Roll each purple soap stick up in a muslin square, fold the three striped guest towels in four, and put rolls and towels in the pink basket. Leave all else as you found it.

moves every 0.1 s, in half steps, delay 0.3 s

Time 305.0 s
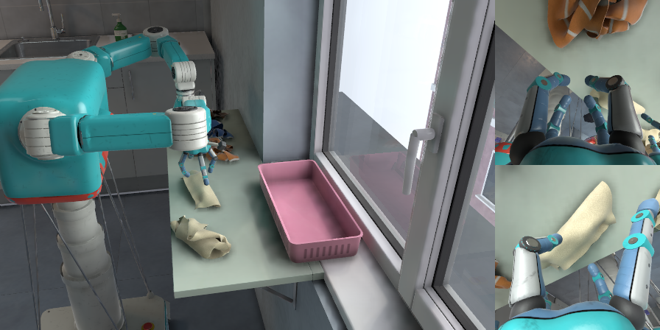C528 R460671562499600500406500465058t500463623i594500611m500535623r407500611e463603491 L447659614500600500597500523034t500524623i524500623m500476623r476500623e413595677

R503508517 L502494514500504500500
R501506516r498500498 L502494514500504500500
R500504513r498500498 L500494509500504500500
R500502509 L499494506
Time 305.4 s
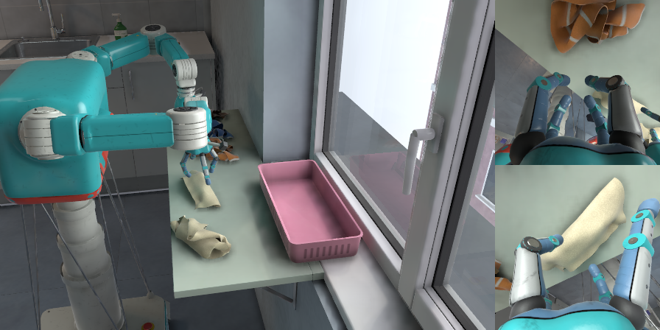C528 R461674566499600500406500465058t500464623i594500611m500536623r408500612e463605495 L448658618500600500598500519034t500524623i524500623m500476623r476500623e411593679

hold
hold
hold
R500504500
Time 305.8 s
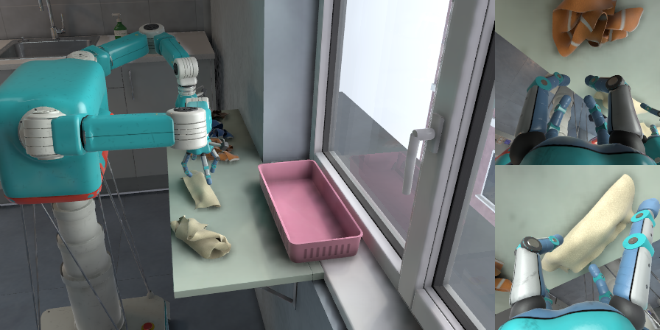C528 R461675568500600500406500465058t500464623i594500611m500536623r410500614e463606497 L448657620500600500599500517034t500524623i524500623m500476623r476500623e410593680

R500512500
R497518501
R497522501
R498524499
R500524500
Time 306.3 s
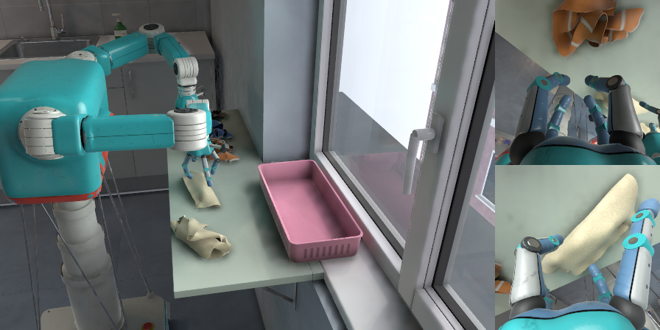C528 R461678568500600500406500465058t500464623i594500611m500536623r410500614e462608497 L448657620500600500599500517034t500524623i524500623m500476623r476500623e410593680

R500524500
R500522500e498508508
R498516499
R498510499
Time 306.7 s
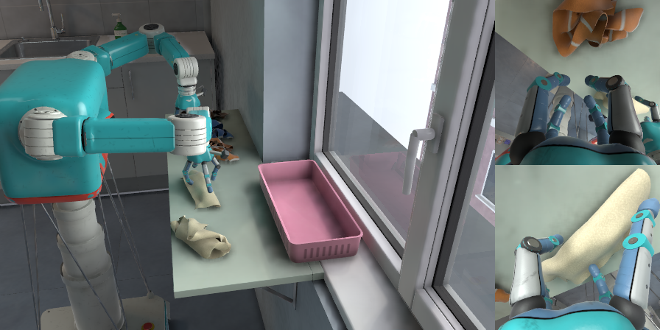C528 R462684568499600500406500465058t500464623i594500611m500536623r410500614e462612498 L448657620500600500599500517034t500524623i524500623m500476623r476500623e410593680

hold
R500500500m500499500
hold
hold
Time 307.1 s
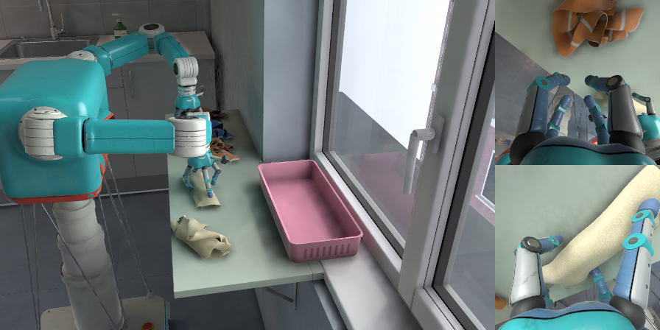C528 R462687568500600500406500465059t500464623i594500611m500536623r410500614e462612498 L448657620500600500599500517034t500524623i524500623m500476623r476500623e410593680

hold
Rt500504500m500495500r494500495
Rt500505500
Rt500505500m500495500r494500495
Rt500505500m500495500
Rt500505500m500494500
Rt500505500
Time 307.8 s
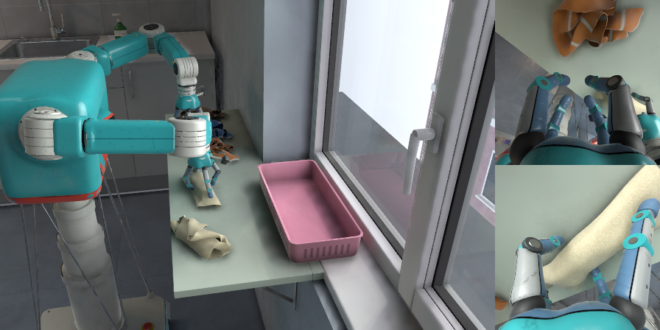C528 R462687568500600500406500465052t500468623i594500611m500533623r406500611e462613498 L448657620500600500599500517034t500524623i524500623m500476623r476500623e410593680

Rt500505500m500494500
Rt500505500m500494500
Rt500505500m500494500
Rt500506500m500493499
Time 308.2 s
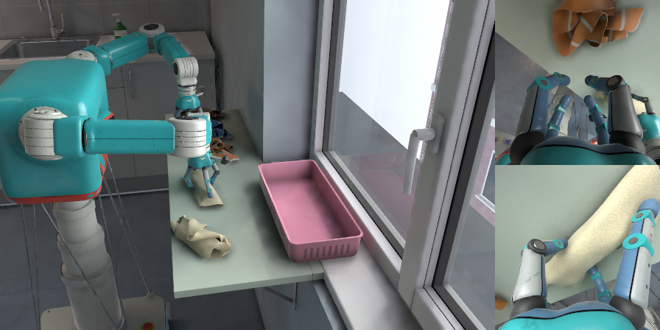C528 R462687568500600500406500465042t500473623i594500611m500529624r404500609e462613498 L448657620500600500599500517034t500524623i524500623m500476623r476500623e410593680

Rt500505500m500497499
Rt500509496i502500498m500486495r501500501
Rt500516493i499500501m500476490r503500503
Rt500521489i496500503m500469485r506500505
Rt500521490i495500504r507500505
Ri494500504r506500505
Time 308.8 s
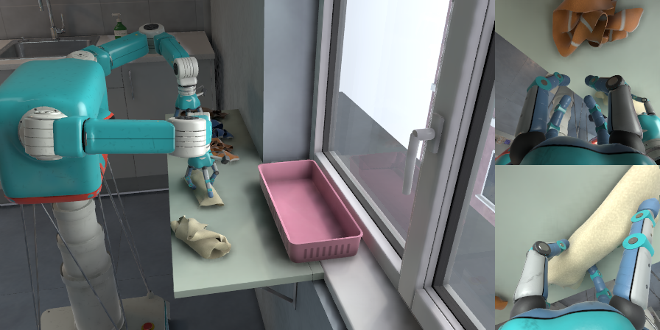C528 R462687568500600500406500465040t500475625i594500611m500528624r404500609e462612498 L448657620500600500599500517034t500524623i524500623m500476623r476500623e410593680

Ri494500504r505500504
Ri494500504r506500504
Ri494500504r505500503
Ri494500503r503500502
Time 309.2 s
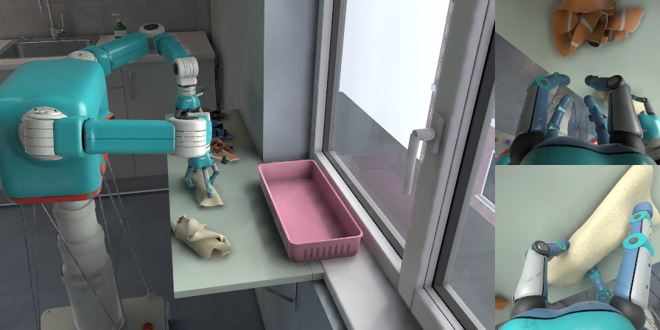C528 R462687568500600500406500465038t500476624i588500615m500527624r411500614e462612498 L448657620500600500599500517034t500524623i524500623m500476623r476500623e410593680

Ri496500502r504500502
Rr504500502
Ri497500502
Ri496500502r504500502
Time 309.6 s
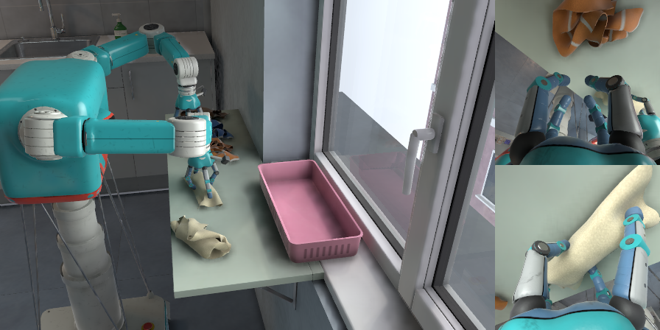C528 R462687568500600500406500465038t500476624i581500620m500527624r416500618e462612498 L448657620500600500599500517034t500524623i524500623m500476623r476500623e410593680

R498496499i497500501r504500502
R500486500i499500500
R502474501i499500500r503500501
R504460500i499500501
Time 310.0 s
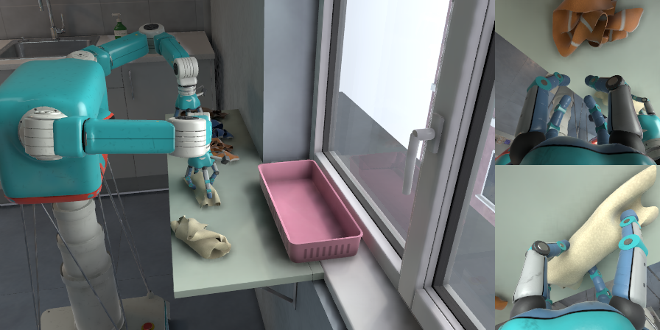C528 R462687568499600500406500465038t500476624i577500621m500527624r421500620e462612498 L448657620500600500599500517034t500524623i524500623m500476623r476500623e410593680

R506454496r502500501
R513458488500502500500
R519466480500504500500i499500500
R523472471500504500500i501500499
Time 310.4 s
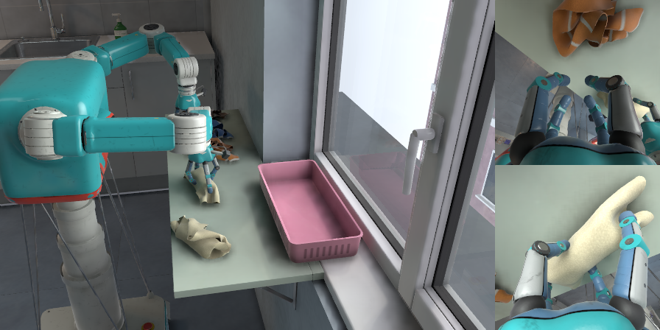C528 R463680568500600500406500465038t500476624i577500622m500527624r424500622e462609497 L448657620500600500599500517034t500524623i524500623m500476623r476500623e410593680

R526478466500504500500i501500499
R529480463500506500500i499500500
R529482463498506499500i499500500
R529480465498506499500
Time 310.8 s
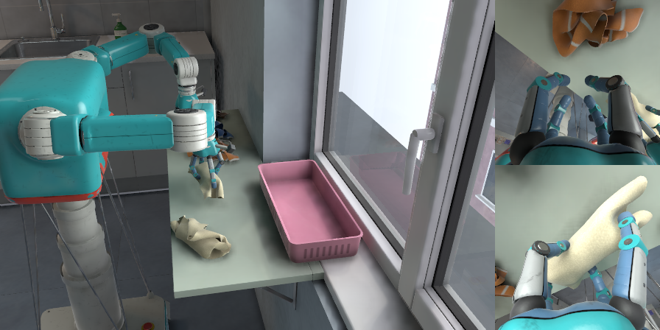C528 R468674562500600500405500468038t500476624i576500622m500527624r425500622e463605491 L448657620500600500599500517034t500524623i524500623m500476623r476500623e410593680

R526480466500506500500
R521484472
R514490480500502500500
R507492490
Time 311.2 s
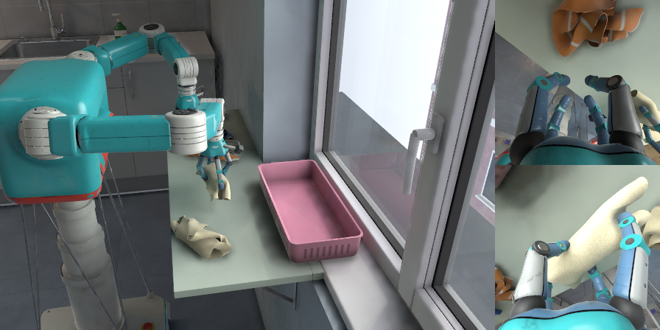C528 R475670554500600500404500472037t500476624i575500622m500527624r425500622e464603484 L448657620500600500599500517034t500524623i524500623m500476623r476500623e410593680

hold
hold
hold
hold
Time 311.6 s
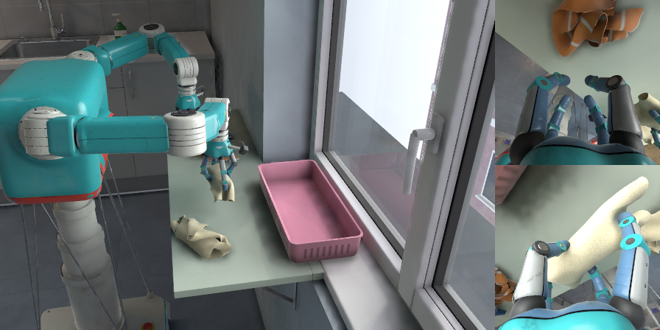C528 R477669551499600500404499473037t500476624i575500622m500527624r425500622e464603481 L448657620500600500599500517034t500524623i524500623m500476623r476500623e410593680

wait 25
R499496497
R505496485501502498500e499492484
R514496467e499492475
R524496452500504500500e496498458
R528496440500506500500e495498453
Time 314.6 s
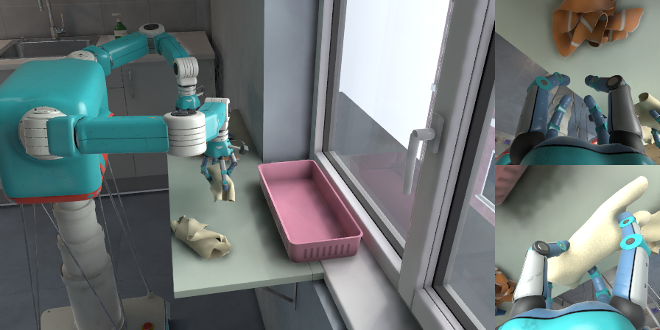C528 R477669551500600500404500473037t500476624i575500622m500527624r425500622e464603481 L448657620500600500599500517034t500524623i524500623m500476623r476500623e410593680

R530496435500506500500e492494449
R531496433500506500500
R531498433500506500500
R532496436500504500500
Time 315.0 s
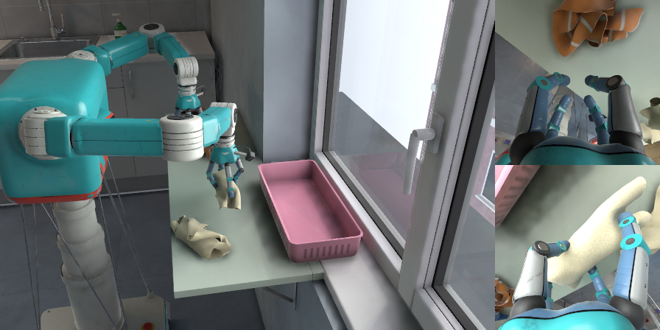C528 R483669539500600500403500477037t500476624i575500622m500527624r425500622e463601473 L448657620500600500599500517034t500524623i524500623m500476623r476500623e410593680

R532496436500504500500
R530496435500506500500
R530496435500506500500
R530498435500506500500
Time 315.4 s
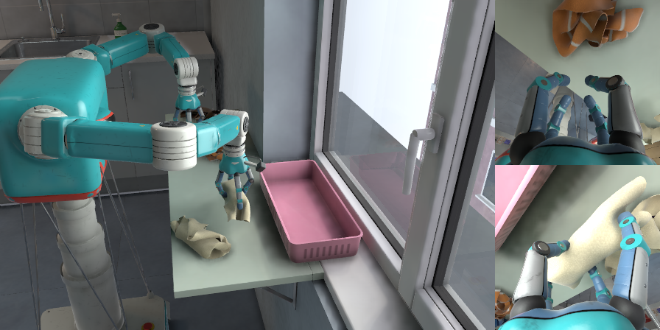C528 R491669525500600500402500480037t500476624i575500622m500527624r425500622e460601462 L448657620499600500599500517034t500524623i524500623m500476623r476500623e410593680

R525502441
R521506448
R518510451e492502480
R516512454e490502479
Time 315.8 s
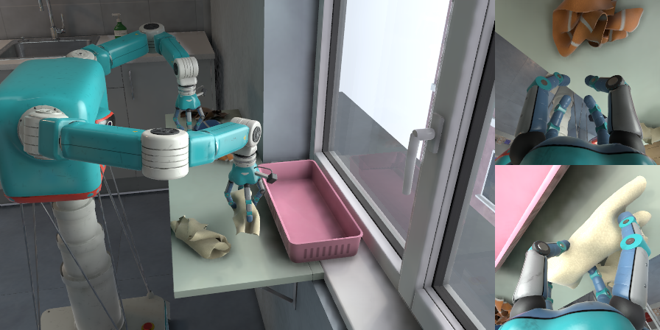C528 R498670508500600500401500485037t500476624i575500622m500527624r425500622e456601451 L448657620500600500599500517034t500524623i524500623m500476623r476500623e410593680

R514514458e491506482
R512514463e495508488
R506520474e498510495
R501526489
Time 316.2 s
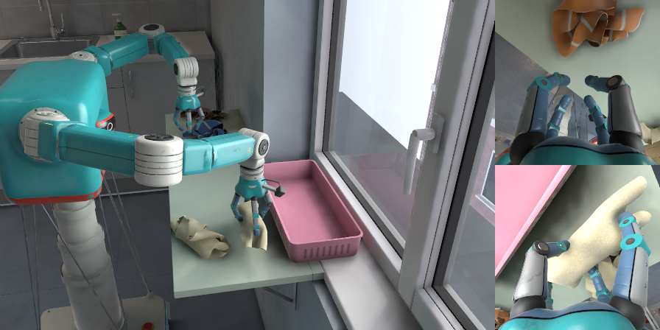C528 R502674498500600500401500485037t500476624i575500622m500527624r425500622e454602447 L448657620499600500599500517034t500524623i524500623m500476623r476500623e410593680

R499528497
R496526498
R494522499
R491518500
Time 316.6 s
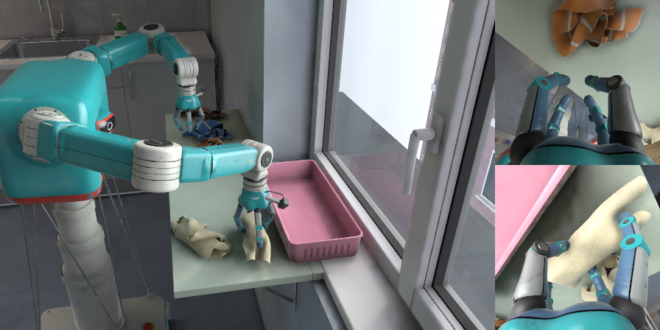C528 R503680495500600500401500485037t500476624i575500622m500527624r425500622e454605446 L448657620499600500599501517034t500524623i524500623m500476623r476500623e410593680

R487514498
R487512498
R490506497
R492504498
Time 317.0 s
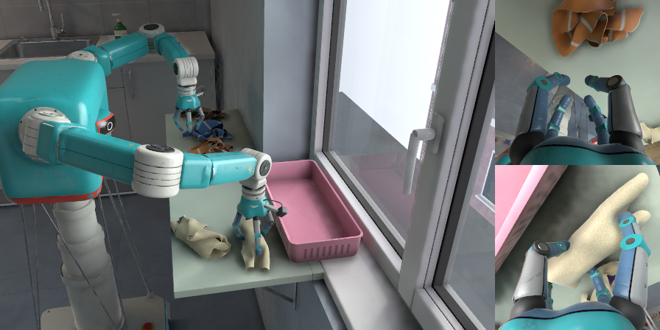C528 R502685495500600500401500485037t500476624i575500622m500527624r425500622e454608446 L448657620499600500599500517034t500524623i524500623m500476623r476500623e410593680

hold
hold
hold
hold
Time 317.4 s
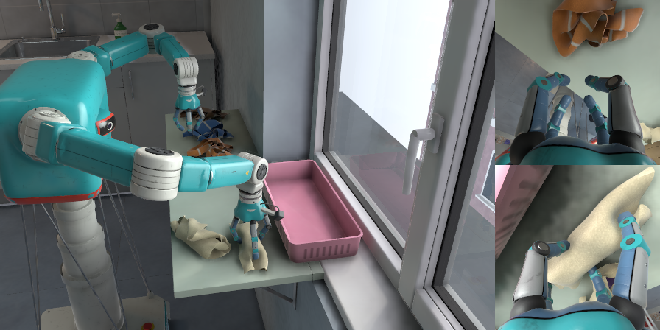C528 R501687494500600500401500485037t500476624i575500622m500527624r425500622e453608445 L448657620500600500599500517034t500524623i524500623m500476623r476500623e410593680

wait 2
Rt500518491i501500500m500473487r498500499
Rt500507496i508500496m500486494r491500495
Rt500494499i515500491m500502498r484500490
Rt500488500i515500491m500509499r487500492
Rt500488500i511500492m500511500r489500493
Ri508500495r492500494
Rt500497500i506500495m500504500r493500495
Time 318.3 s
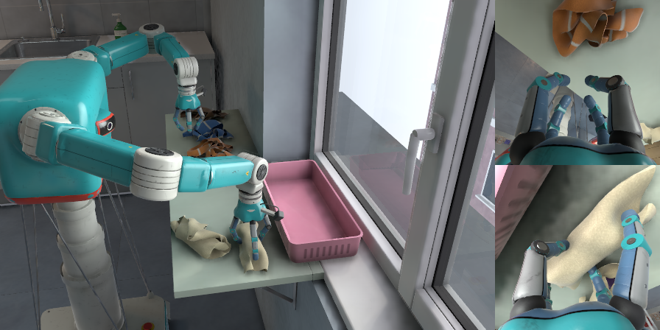C528 R501687494500600500401500485040t500473623i584500617m500527623r415500617e453608445 L448657620500600500599500517034t500524623i524500623m500476623r476500623e410593680

Ri504500497
Rt500501500i502500498
Rt500501500
hold
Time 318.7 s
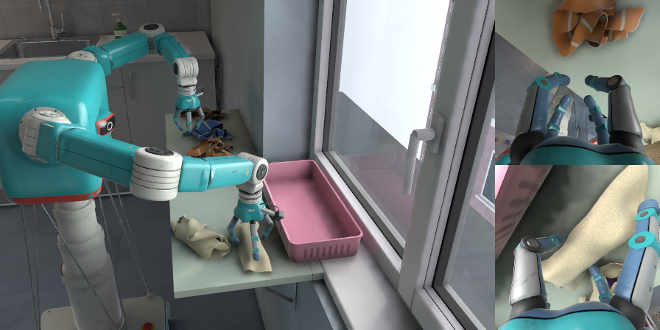C528 R501686494500600500401500485060t500463623i595500610m500536623r405500610e453608445 L448657620500600500599500517034t500524623i524500623m500476623r476500623e410593680

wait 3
R497486501
R497472501
R498458499
R496450500
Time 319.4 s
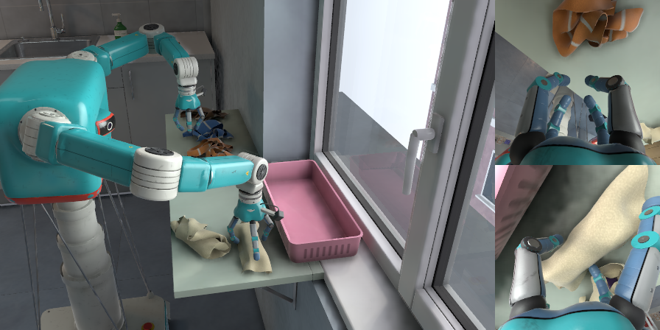C528 R500686494500600500401500485059t500464623i596500608m500536623r404500609e453608445 L448657620499600500599500517034t500524623i524500623m500476623r476500623e410593680

R488450501500498500500
R479456498500496500500
R470462498500492500500e488472483
R462466496500488500500
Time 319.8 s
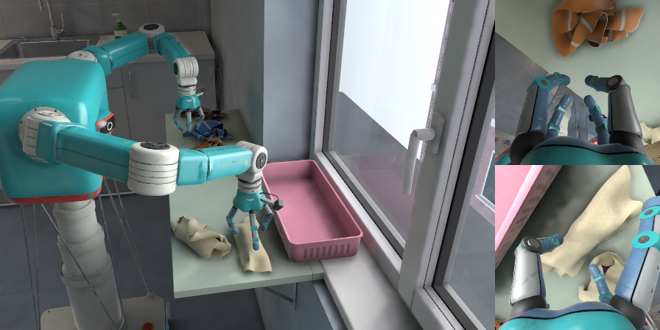C528 R499676494500600500401500484059t500464623i596500608m500536623r404500609e452603443 L448657620500600500599500517034t500524623i524500623m500476623r476500623e410593680

R456466498500488500500
R456468498500488500500
R458470499499486502500
R458470499499488502500
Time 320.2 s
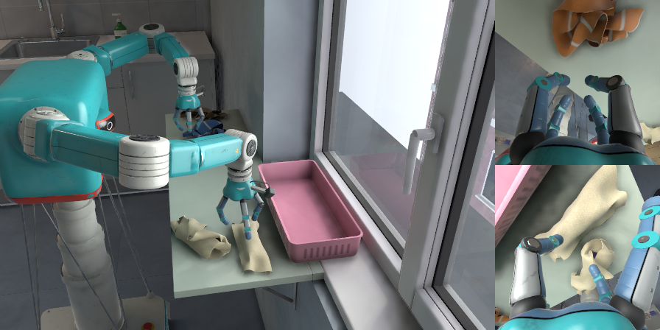C528 R492669494501600500403500477059t500464623i596500608m500536623r404500609e448598438 L448657620500600500599500517034t500524623i524500623m500476623r476500623e410593680

R465476498502492501500
R476482499502494501500
R487490498500496500500
hold
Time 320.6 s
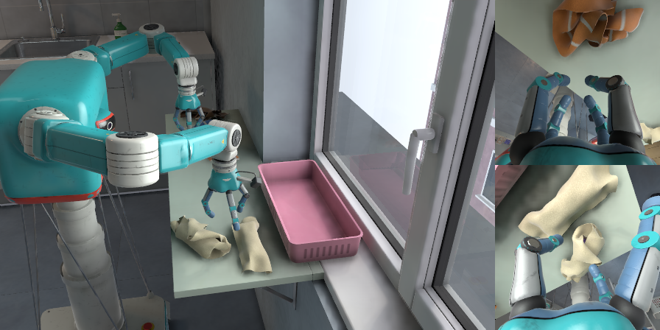C528 R483663494500600500405500468059t500464623i596500608m500536623r404500609e445594434 L448657620499600500599500517034t500524623i524500623m500476623r476500623e410593680

hold
R496500500500508500500t500504500m500496500
R489502499500518500500t500505500
R486506497500528500500t500505500m500495500
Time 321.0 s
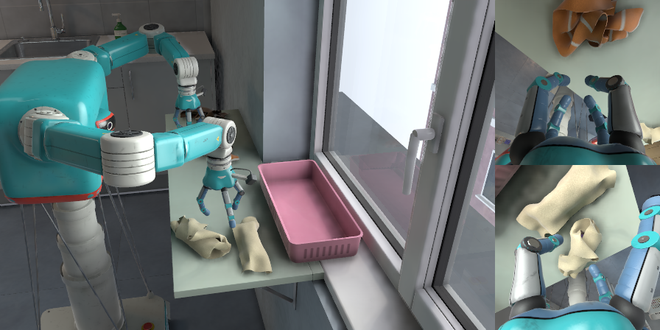C528 R482662494500600500406500467059t500464623i596500608m500536623r404500609e444594433 L448657620500600500599500517034t500524623i524500623m500476623r476500623e410593680

R483508498500536500500t500501500m500499500
R481506497500538500500t500505498i499500501m500492498r501500501
R481506497500538500500t500501500i501500500m500498500r500500499
R481508497500538500500t500506498i499500501m500492498r501500501
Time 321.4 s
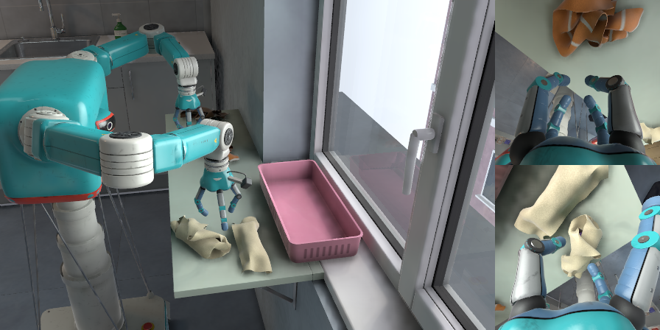C528 R479664493500600500401500486050t500469623i596500608m500532623r404500609e443594432 L448657620500600500599500517034t500524623i524500623m500476623r476500623e410593680

R481508497500538500500t500499501i501500500m500501501r499500499e496496498
R481506497500538500500t500505499i498500502m500492498r501500501
R480506499500536500500t500498501i501500500m500503501r500500499
R481508497500536500500m500503501
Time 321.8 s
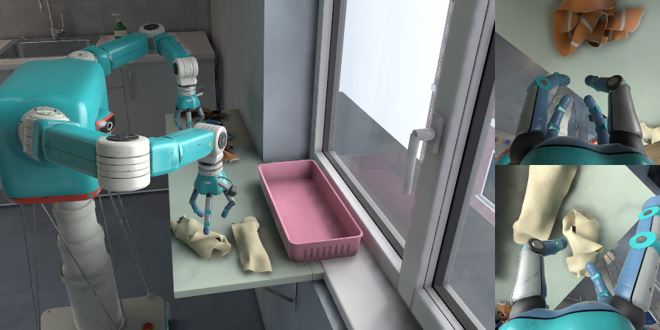C528 R475666493500600500401500516040t500473622i596500609m500527622r404500609e442594431 L448657619499600500599500517034t500524623i524500623m500476623r476500623e410593680

R481508497500538500500r499500499
R481508497500538500500r499500500
R481508497500538500500r500500501
R481506497498538499500r500500501
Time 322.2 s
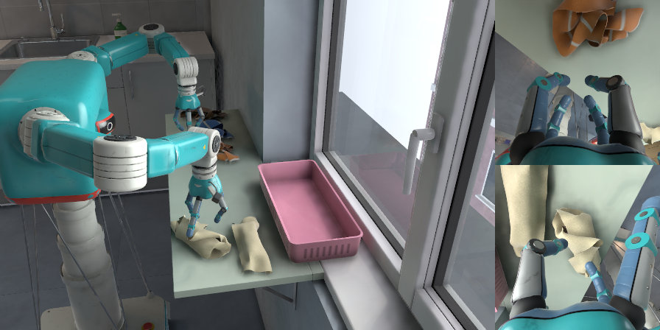C528 R471668492500600500410500543044t500471623i595500609m500529623r405500608e441594430 L448657620500600500599500517034t500524623i524500623m500476623r476500623e410593680

R481506497498536499500i502500498
R483508498500538500500
R484510496500536500500r499500499
R486510497500528500500
